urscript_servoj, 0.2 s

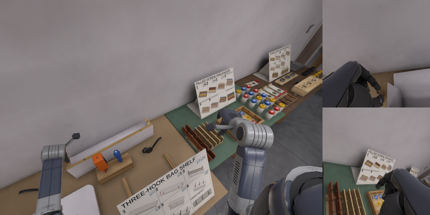R joints 53 6 -27 130 6 -83 -2, 426 -343 1219, 25 -9 -96, 91 -33 27, 42, tips 15 8 125, 15 86 126, 6 44 74, -10 40 66, -21 39 59. L joints 44 20 -34 76 -13 -65 43, 514 413 1004, 0 0 -100, -64 -77 0, 3, tips 15 -33 124, 16 -59 125, 7 -44 69, -10 -41 62, -22 -40 56. Torso joints 842. Base. Camera 113 -16 1705, 69 -14 -71, -20 -98 0
servoj([0.9188, 0.1023, -0.4762, 2.2666, 0.1079, -1.4407, -0.0332]) # right
rq_move(144) # right
set_thumb([0.015, 0.008, 0.125]) # right
set_index([0.015, 0.086, 0.126]) # right
set_middle([0.006, 0.044, 0.074]) # right
set_ring([-0.010, 0.040, 0.066]) # right
set_little([-0.021, 0.039, 0.059]) # right
servoj([0.7711, 0.3521, -0.5857, 1.3343, -0.2331, -1.1357, 0.7571]) # left
rq_move(247) # left
set_thumb([0.015, -0.033, 0.124]) # left
set_index([0.016, -0.059, 0.125]) # left
set_middle([0.007, -0.044, 0.069]) # left
set_ring([-0.010, -0.041, 0.062]) # left
set_little([-0.022, -0.040, 0.056]) # left
set_torso([0.842])
set_base([0.000, 0.000, 0.0000])

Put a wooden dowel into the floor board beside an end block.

rq_move(145) # right
set_thumb([0.015, 0.009, 0.125]) # right
set_middle([0.006, 0.043, 0.074]) # right
set_little([-0.021, 0.039, 0.060]) # right
rq_move(238) # left
set_thumb([0.015, -0.032, 0.124]) # left
set_index([0.015, -0.063, 0.125]) # left
set_middle([0.007, -0.044, 0.071]) # left
set_little([-0.021, -0.040, 0.057]) # left
set_base([0.000, 0.000, -0.0002])
